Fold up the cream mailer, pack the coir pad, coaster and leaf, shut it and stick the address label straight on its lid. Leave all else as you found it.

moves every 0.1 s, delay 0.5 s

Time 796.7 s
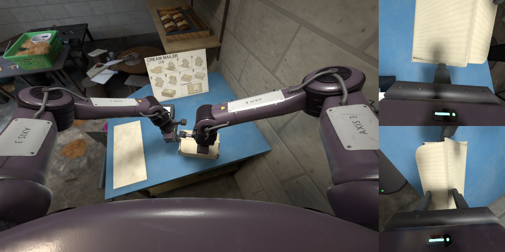C556 R515657328505593537510462592054e576554308 L485672341532595497491500400000e415563305 E500556

R501508498
R500508495
R500506495
R501503497498500500500
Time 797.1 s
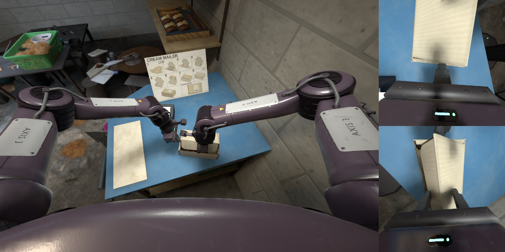C556 R516661334504596529511471595054e576556308 L485672341532595497492500400000e415563305 E500556

hold
hold
R500503487492500501509 L496494499500500501532
R499505478486500502500 L492482501502499502500
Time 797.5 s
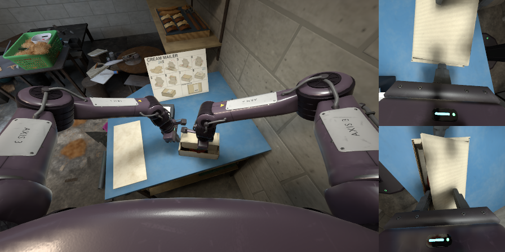C556 R516664334503597523511477597055e576556308 L485671341532595497491500400000e415562304 E500556

R499507480484500502500 L486478511513497504500
R499509485484500502500 L480484518524495505500e478485491
R500510490487500501500 L478490522528494506500e480492490
R500510493489500501500 L478495524529493506500e486501491
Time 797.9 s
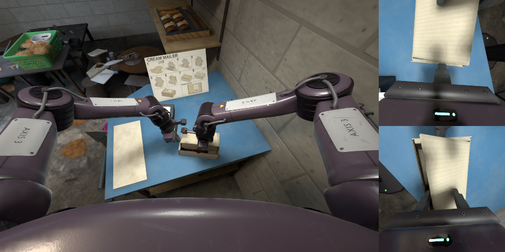C556 R516664334503597523512477597055e576556308 L485671341532595497491500400000e415562304 E500556

R500509494493500501500 L478500525529493506500
R500507495 L478503524530494506500e491517491
R500504496 L479504523530494506500e492527489
R500500496 L477505522529493506500e500529493
